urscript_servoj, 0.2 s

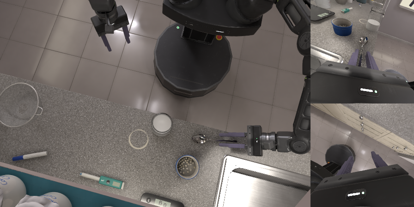R joints 111 19 112 109 -33 73 -32, 432 -329 159, 14 11 -98, 65 -76 0, 66. L joints 16 57 -5 59 47 75 -117, 669 159 24, 16 -85 -50, -98 -19 1, 28. Torso joints 557. Camera 799 -90 968, -21 -5 -98, -25 97 0
servoj([1.9298, 0.3403, 1.9477, 1.9052, -0.5824, 1.2692, -0.5603]) # right
rq_move(103) # right
servoj([0.2729, 0.9932, -0.0862, 1.0266, 0.8175, 1.3027, -2.0367]) # left
rq_move(191) # left
set_torso([0.557])

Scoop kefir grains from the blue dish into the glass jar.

servoj([1.9296, 0.3402, 1.9467, 1.9057, -0.5827, 1.2680, -0.5605]) # right
servoj([0.2783, 1.0013, -0.0833, 1.0265, 0.8165, 1.2971, -2.0443]) # left
